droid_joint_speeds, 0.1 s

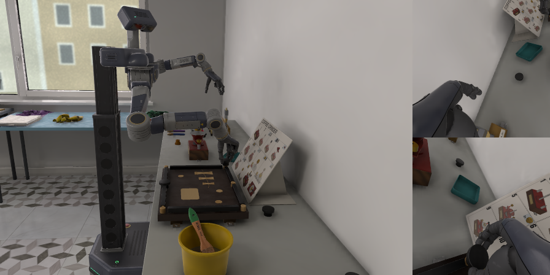R joints 81 59 -84 86 86 -66 -49, 470 -342 90, 1 1 -100, 69 72 1, 36, tips 15 21 124, 24 72 125, 6 72 125, -10 42 56, -22 42 51. L joints 77 96 -78 88 114 -69 -30, 489 340 309, 0 0 -100, -76 65 0, 96, tips 15 12 123, 24 -106 124, 6 -107 125, -10 -41 66, -22 -39 60. Torso joints 608. Base. Camera 243 -1668 555, 10 96 -26, 100 -10 2

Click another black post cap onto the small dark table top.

[0.00, -0.04, -0.02, -0.03, -0.03, 0.03, -0.03, 0.78, 0.017, -0.002, -0.008, 0.000, 0.000, 0.000, 0.000, 0.000, 0.000, 0.000, 0.000, 0.000, 0.000, 0.000, 0.000, 0.00, 0.00, 0.00, 0.00, 0.00, 0.00, 0.00, 0.00, 0.000, 0.000, 0.000, 0.000, 0.000, 0.000, 0.000, 0.000, 0.000, 0.000, 0.000, 0.000, 0.000, 0.000, 0.000, 0.000, 0.000, 0.000, 0.00]
